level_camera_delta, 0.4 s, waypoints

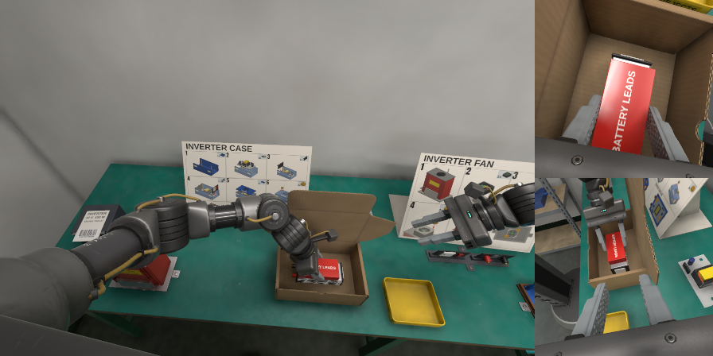R 376 563 318, -76 65 6, 8 0 100, 38. L 152 743 306, 47 88 -3, -7 0 -100, 54. Base. Camera 812, 0 75 66, 100 0 0

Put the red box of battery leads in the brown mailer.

R500500501 L500502500500500500519 B500500500
